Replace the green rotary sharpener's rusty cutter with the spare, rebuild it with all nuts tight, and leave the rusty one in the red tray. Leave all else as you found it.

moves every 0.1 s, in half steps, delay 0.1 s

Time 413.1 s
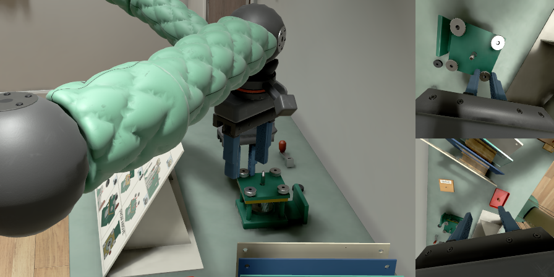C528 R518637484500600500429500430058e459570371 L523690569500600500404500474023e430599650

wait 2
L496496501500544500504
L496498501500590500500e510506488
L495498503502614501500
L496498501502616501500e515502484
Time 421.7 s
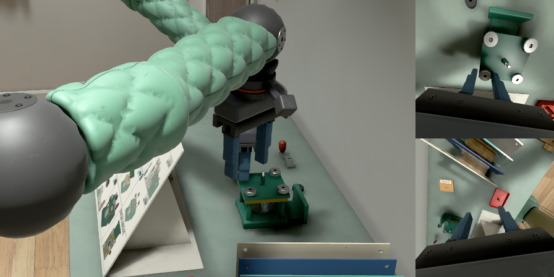C528 R518637484500600500429500430058e459571372 L523691570500600500507500400033e431594649

hold
hold
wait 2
L499498498502456499500
L498498499502410499500e513510485
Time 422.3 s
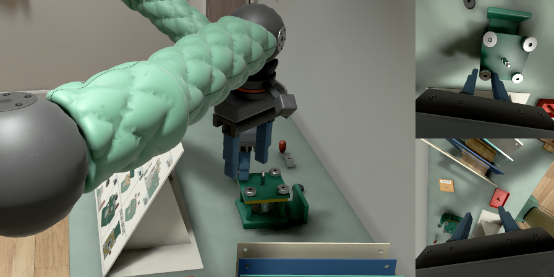C528 R518637484500600500429500430058e459570372 L523691570500600500504500400031e431594649

L498496499500388500500
L498494499498384499500e510510488
L497498497500384500500
L499496498500386500500e513510485
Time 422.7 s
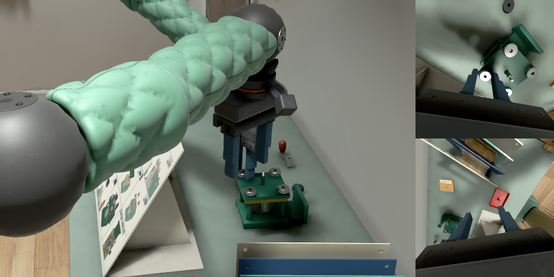C528 R518637484500600500429500430058e459570372 L523690570500600500560500420031e431595649

L498498499500386500500
L498496499500384500500e510510488
L496498499500384500500
L499496498500388500500e513512485
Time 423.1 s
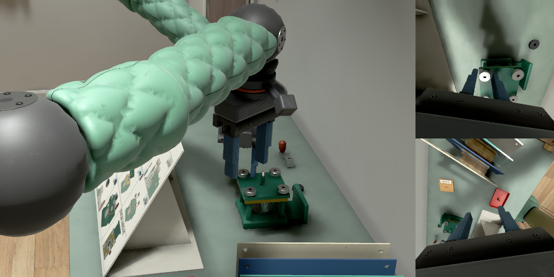C528 R518637484500600500429500430058e459570372 L523691570500600500600500501031e431595650

L496496499500386500500
L498496499500384500500e510508488
L498498499500384500500
L498496499500384500500
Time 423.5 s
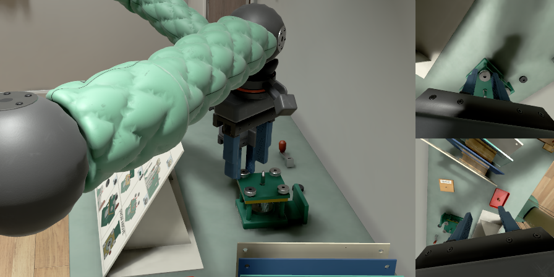C528 R518637484500600500429500430058e459570372 L523691570500600500569500572031e431596650

L496498499500386500500e513514485
L498498499500386500500
L499494498500386500500e513510485
L496498499500384500500
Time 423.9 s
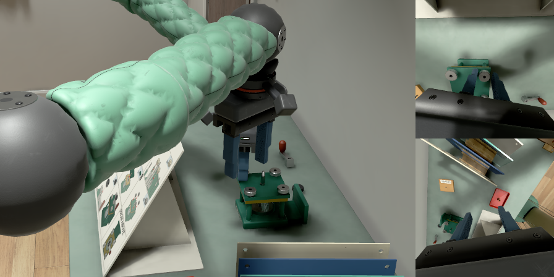C528 R518637484500600500429500430058e459570372 L523691570500600500495500600031e431597650

L498494499500386500500e510512488
L498498499500384500500
L498496499500386500500e513512485
L498498499500384500500
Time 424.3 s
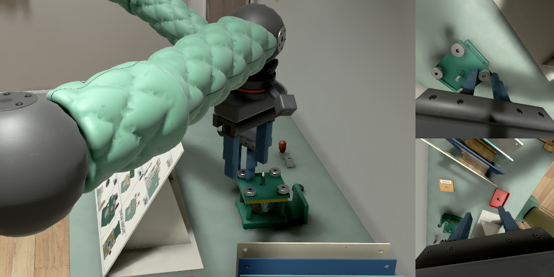C528 R518637484500600500429500430058e459570372 L523690570500600500423500564031e431598650

L498496499501384498500e510510488
L496498499500388500488
L499496498500422500500
L498498499500466500500
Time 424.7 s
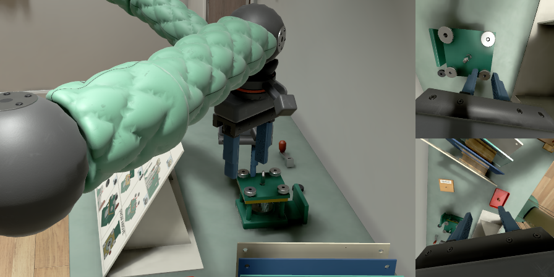C528 R518637484500600500429500430058e459570372 L523691570500600500400500498031e430599650

hold
L497496497500502500500
L497496497500538500493e515502484
L497496497500580500504
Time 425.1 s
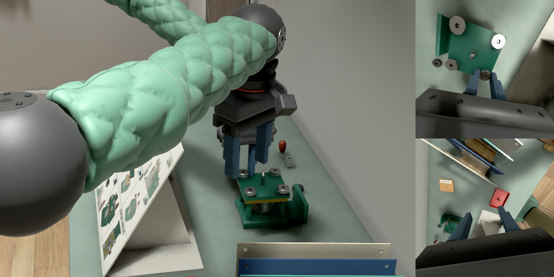C528 R518637484500600500429500430058e459570372 L523691570500600500404500474024e430600650

L497498497500610500500e513504485
L497498497500616500500
L496498499500618500500e515502484
L496498499500616500500
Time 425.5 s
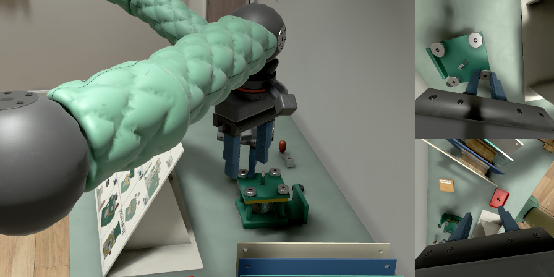C528 R518637484500600500429500430058e459570372 L523691570500600500408500539024e430599650

L494498498500616500500e512500487
L494498498500616500500
L496498499500618500500
L496498499502618501500e513504485
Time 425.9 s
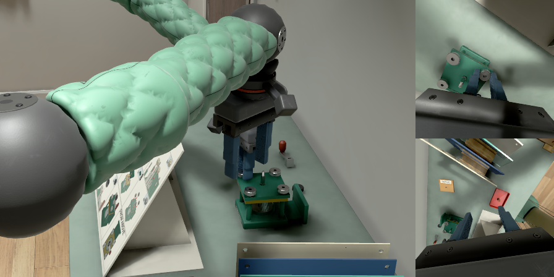C528 R518637484500600500429500430058e459570371 L523691570500600500464500593023e431597650

L496498501502618501500
L496498501502616501500e513504485
L496498501502616501500
L496498501502618501500e513504485
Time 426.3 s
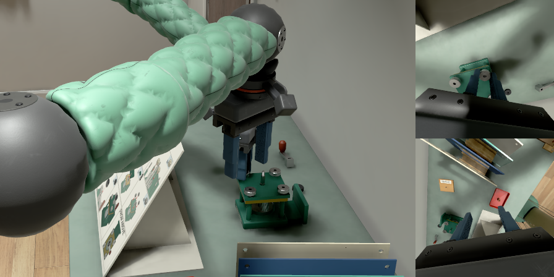C528 R518637484500600500429500430058e459570371 L523691570500600500535500594023e431597650

L496498501502618501500
L496498501502616501500e515498484
L496498501502614501500
L496498501502614501500
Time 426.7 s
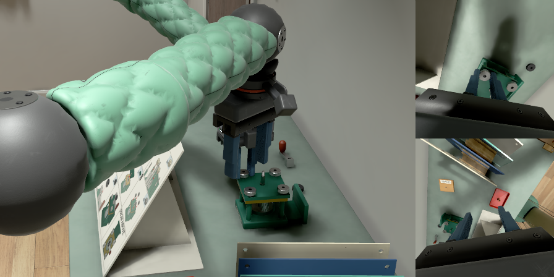C528 R518637484500600500429500430058e459570371 L523691570500600500592500538023e431596649

L498498501500618500500e510506488
L498498501500616500500
L498498501502614501500e513504485
L498498501502616501500
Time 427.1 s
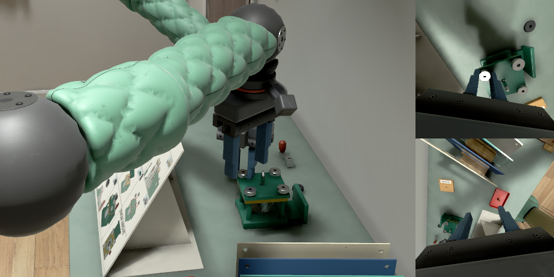C528 R518637484500600500429500430058e459570371 L523691570500600499587500450023e431595649

L498498501500616500500e515504484
L498498501500614500510
L498496501501586498508
L498496499501542498500
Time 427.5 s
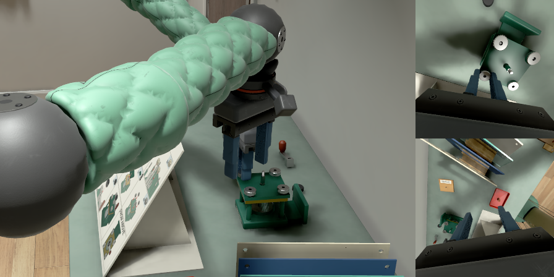C528 R518637484500600500429500430058e459571372 L523691570500600500523500403032e432594649

L498496499500484500500e513506485
L498496499500430500500
L499496498500396500500e513508485
L497498497500386500500
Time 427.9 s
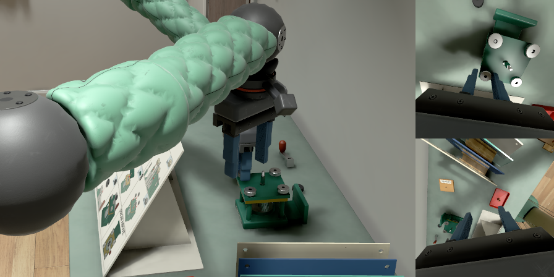C528 R518636484500600500429500430058e459570372 L523691570500600500526500403031e431594649

L499496498500386500500e513512485
L498496499500386500500
L498496499500384500500e510510488
L496498499500384500500
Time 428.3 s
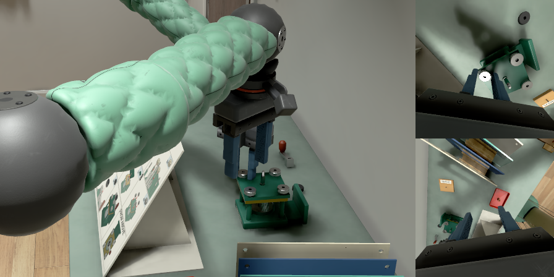C528 R518637484500600500429500430058e459570372 L523691570500600500588500453031e431595649

L498496499500386500500e513512485
L498496499500386500500
L498496499500384500500e513512485
L496498499500386500500
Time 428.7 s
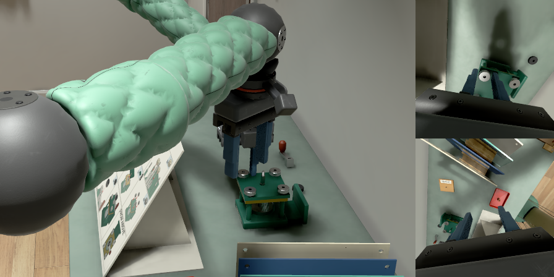C528 R518637484500600500429500430058e459570372 L523691570500600500598500522031e431596650

L498496499500386500500e510510488
L498498499500386500500
L498496499500386500500e513512485
L496496499500384500500
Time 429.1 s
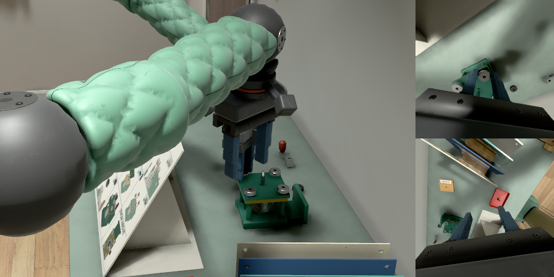C528 R518637484500600500429500430058e459570372 L523691570500600500542500591031e431597650

L499496498500388500500e513510485
L498498499500386500500
L499496498500386500500e513512485
L498496499500384500500
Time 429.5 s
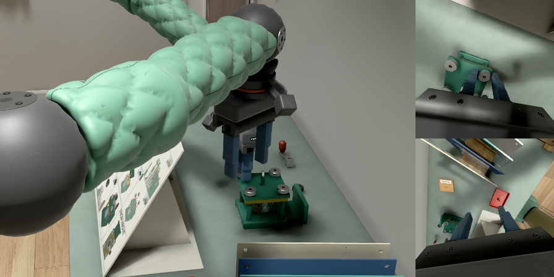C528 R518637484500600500429500430058e459570372 L523691570500600500463500593031e431597650

L499496498500388500500e507512490
L498496499500386500500
L496498499500386500500e510510488
L496498499500384500500
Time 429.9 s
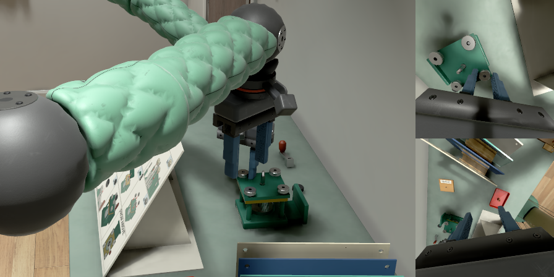C528 R518637484500600500429500430058e459570372 L523691570500600500407500536031e431599650

L498496499501406498488
L498496499501450498500
hold
hold
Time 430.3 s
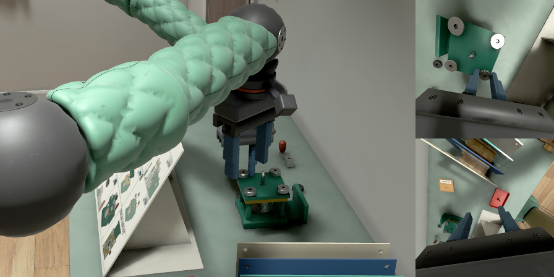C528 R518637484500600500429500430058e459570372 L523691570500600500403500474024e430600650

hold
L499496498500500500494
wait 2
L497496497500548500500e515502484
L496498499500594500500
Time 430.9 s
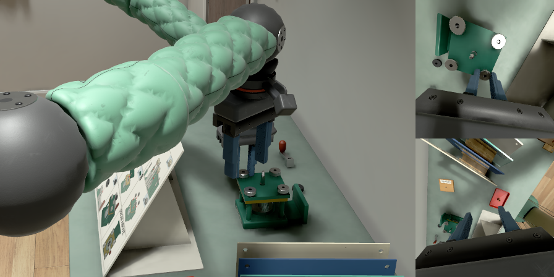C528 R518637484500600500429500430058e459570372 L523691570500600500404500473023e430600650

L497498497500618500500e513504485
L496498499500620500500
L496498499500618500500e515500484
L496498499500618500500
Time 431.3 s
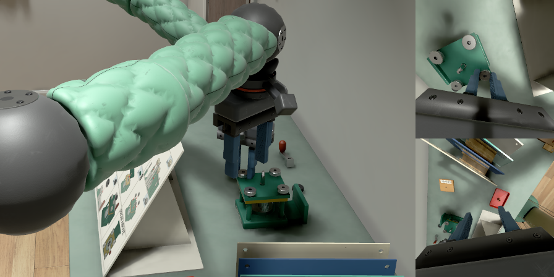C528 R518637484500600500429500430058e459570372 L523691570500600500416500554023e430599650

L494498498500618500500
L494498498502618501500e513506485
L494498498502616501500
L494498498502618501500e515500484
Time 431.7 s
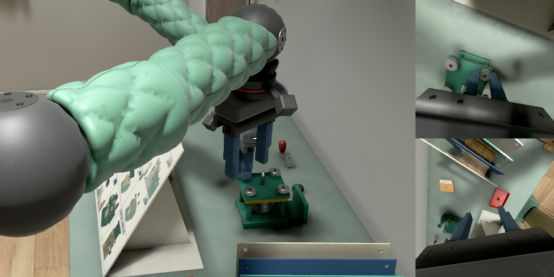C528 R518637484500600500429500430058e459570371 L523691570501600500483500599023e431598650

L494496500501618502500
L494496500501618502500e513504485
L494496500502620501500
L496496501500616500500e515502484
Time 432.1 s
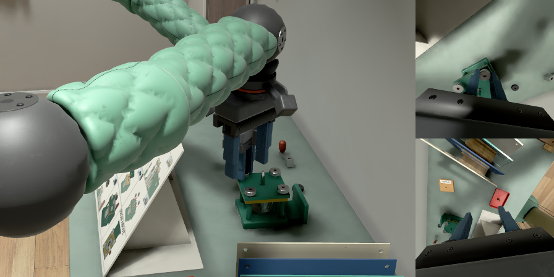C528 R518637484500600500429500430058e459570371 L523691569500600500562500579023e431597650

L495496503502620501500
L495496503502618501500e515502484
L495496503502618501500
L497496503502620501500e513504485
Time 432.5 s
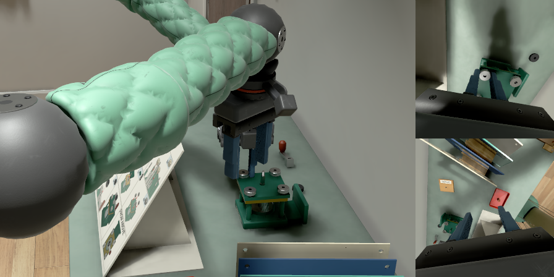C528 R518637484500600500429500430058e459570371 L523691569500600500600500507023e431596649

L497496503502620501500
L497496503500620500500e515502484
L497496503500620500500
L498496501502618499500e513502485
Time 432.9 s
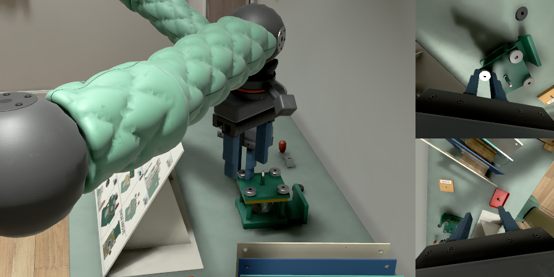C528 R518637484500600500429500430058e459570371 L523691569500600499572500430023e431595649

L499496502502614499500
L499496502500596500500
L499496502500568500500e510508488
L499496502500538500500
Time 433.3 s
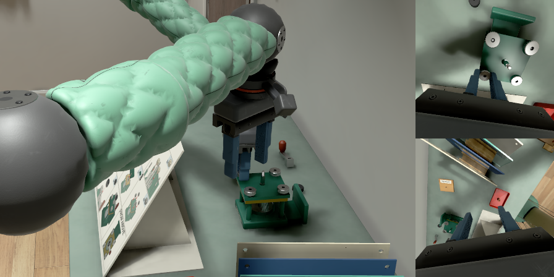C528 R518637484500600500429500430058e459570372 L523691570499600500507500400023e432595649

hold
L500496500501504498500
hold
hold
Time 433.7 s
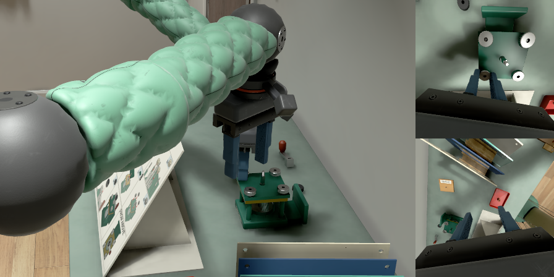C528 R518637484500600500429500430058e459570372 L523691570500600500496500400023e432594649

L498496499500500500511
hold
hold
L498496499
hold
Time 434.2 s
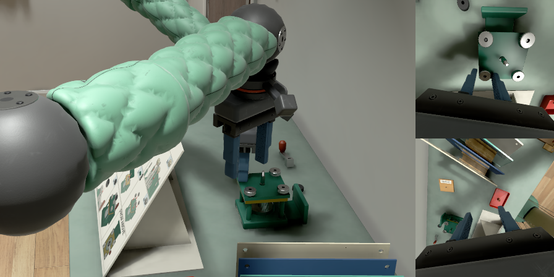C528 R518637484500600500429500430058e459570372 L523691570500600500495500400034e432594649

hold
L498476499
L499454502501496498500
L504434507501474498500e506478495
L509430519501446498500e502474499
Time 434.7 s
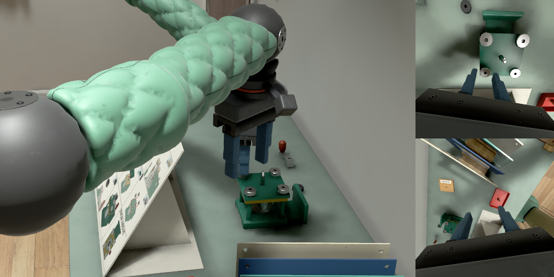C528 R518637484500600500429500430058e459570372 L523687570500600500496500400034e431593650

L516452530501416496500e506486495
Re507514511 L522484538503396497500e506504493
L523504540503388497500e512510487
L523508540504388495500e512512487
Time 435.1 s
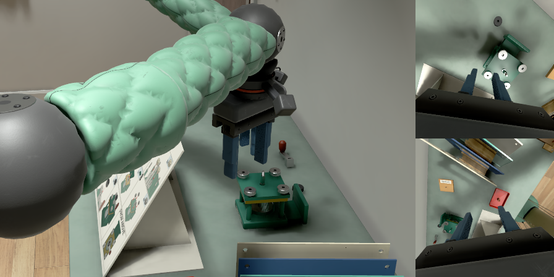C528 R518637484500600500429500430058e459571371 L527678577502600502557500418034e429588652

L521510540506388495500e518516480
L521508540505386497500e521514477
L520504539506386500500e522510475
L517512541506388500497e522520475
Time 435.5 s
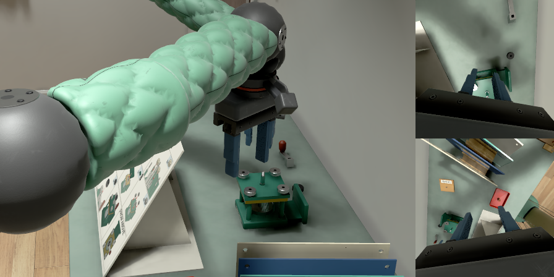C528 R518636484500600500429500430058e459570371 L532680584502600506597500474034e430588651

L519508541506386500500e528522471
L520506539506388502500e528518469
L518508539505386504500e529518467
L518510539505386504500e526526468
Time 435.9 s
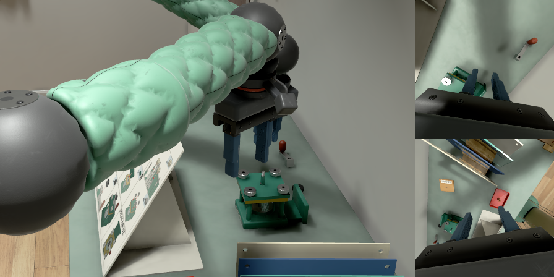C528 R518637484500600500429500430058e459570371 L536683594493599508580500560031e432590649

L520504537503386503500e526526470
L518508537503386505500e523530471
L519508535501388504500e520528475
L521506534501386504500e518530476
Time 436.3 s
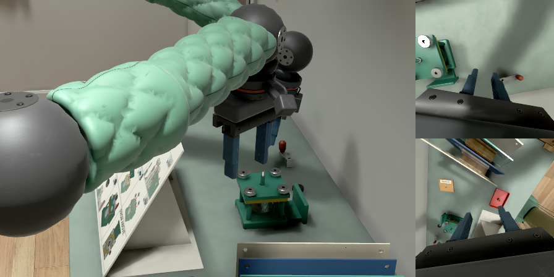C528 R518637484500600500429500430058e459570371 L540685601486599503522500598031e434593646

L521504534499388504500e519530479
L522508532499388504500e516530480
L523508534497386503500e508528486
L524508532497390503500e506524487
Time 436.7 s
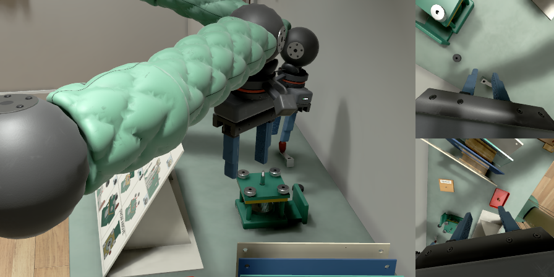C528 R518637484500600500429500430058e459571371 L546688609486598488436500577031e434596646

L522506532497402503500
L519506527498414501500
L516504522496428499500
L513508519498440499500e510518486
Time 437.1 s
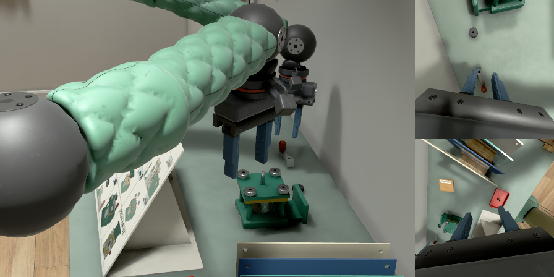C528 R518637484500600500429500430058e459571371 L550690615495598479402499521031e432599648

L512518516498448499500e511520483
L511524514498456499500e515524479
L504532507498472499500
L501528502
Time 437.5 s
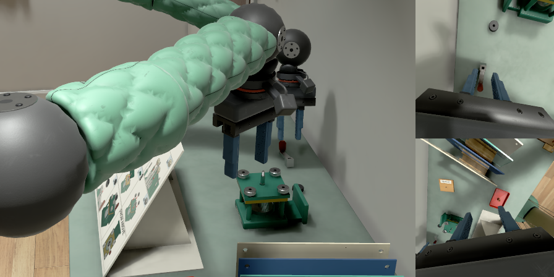C528 R518637484500600500429500430058e459571371 L553695619503597477401499485031e431601650

L499516498
hold
hold
hold
hold
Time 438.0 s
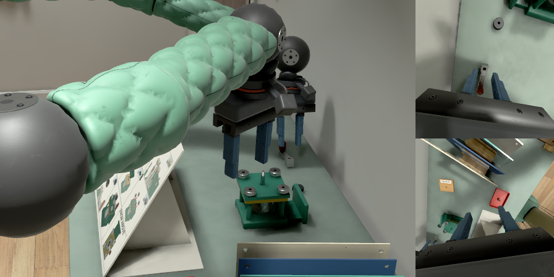C528 R518637484500600500429500430058e459571371 L553698619503597477401500484031e431603649

hold
hold
hold
L497494497
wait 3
L497514497
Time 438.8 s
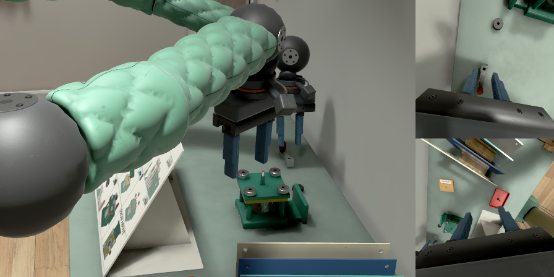C528 R518637484500600500429500430058e459571371 L553698619503597477401500484031e431603649

L497530495500498500500
L498542491
L501538490
L497534489
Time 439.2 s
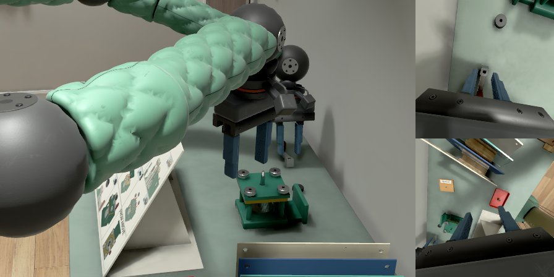C528 R518637484500600500429500430058e459571371 L554705618503597477401499483031e432606648

L498524491
L497510495
hold
hold
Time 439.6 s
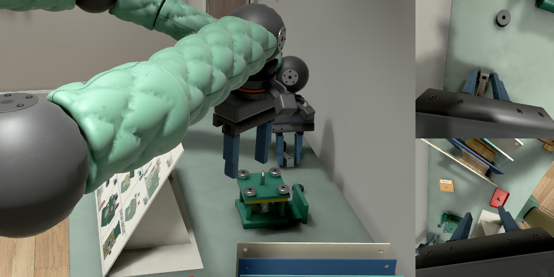C528 R518637484500600500429500430058e459571371 L553710617504597477401500483031e433610646

L498496499502500499480
hold
L499496498500500500500
Le519510472
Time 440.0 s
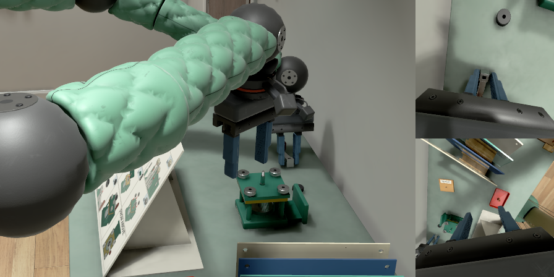C528 R518637484500600500429500430058e459571371 L553710617504597478401500483017e432610646

hold
hold
hold
L496494499500500500490
hold
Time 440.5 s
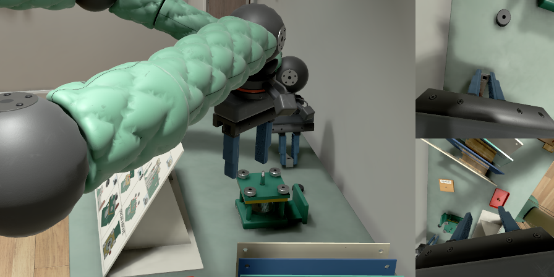C528 R518637484500600500429500430058e459571371 L554710617504597477401500483017e433609646

hold
L499496498
hold
hold
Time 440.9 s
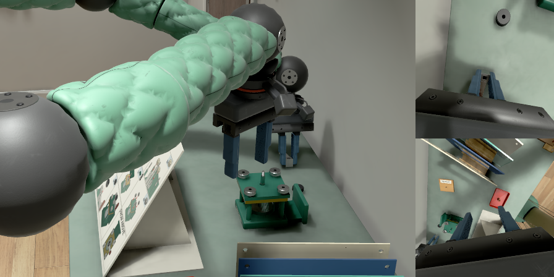C528 R518637484500600500429500430058e459570371 L553710617504597477401500483017e433609646

L492486485502518501500
L485476473504540499500
L478464454506564500500
L474454442506584500500e534488464
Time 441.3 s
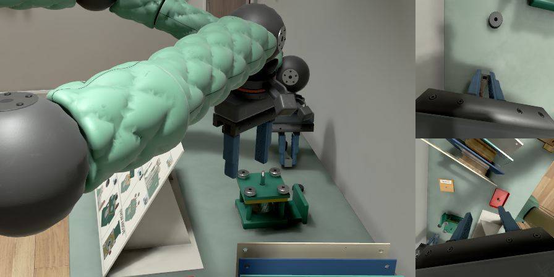C528 R518637484500600500429500430058e459570371 L552708615501598478400500496017e433608645

L471446431507600498500e534480464
L470444433507606496500e531480467
L470446433507606496500e526478468
L470446433508604494500e525480472
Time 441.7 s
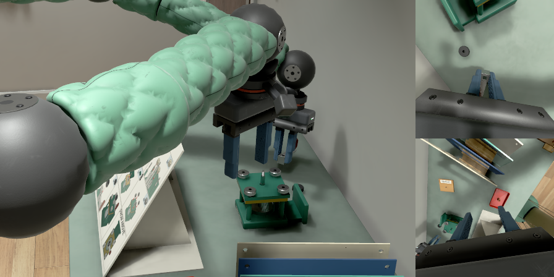C528 R518637484500600500429500430058e459571371 L548701604492598485414501550017e435602644

L473446431506606493500e523478473
L471448431504606493500e522480475
L475446430500606492500e519478479
L473446429500606492500e516482482
